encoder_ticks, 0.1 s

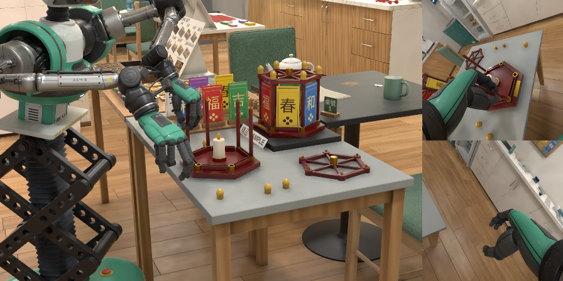R joints -20 92 27 110 59 -64 60, 512 -461 914, 1 -1 -100, 87 -50 2, 50, tips 15 14 124, 24 79 125, 6 80 125, -10 40 66, -22 39 59. L joints 120 24 -114 121 58 -65 94, 446 -30 886, -1 0 -100, -97 24 1, 3, tips 15 -38 125, 24 -57 125, 6 -56 126, -10 -43 56, -22 -41 51. Torso joints 204. Base. Camera 830 -1666 1398, -18 93 -32, 98 18 -3
1817,3100,2357,3303,2714,1317,2727,50,15,14,124,24,79,125,6,80,125,-10,40,66,-22,39,59,3411,2322,751,3419,2713,1312,3115,3,15,-38,125,24,-57,125,6,-56,126,-10,-43,56,-22,-41,51,204,0,0,2048

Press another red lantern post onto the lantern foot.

1817,3100,2357,3303,2714,1317,2727,51,15,13,124,24,79,125,6,80,125,-10,40,66,-21,39,59,3408,2307,749,3415,2709,1301,3119,0,15,-48,122,23,-53,124,6,-52,124,-10,-43,57,-22,-41,52,204,0,0,2048
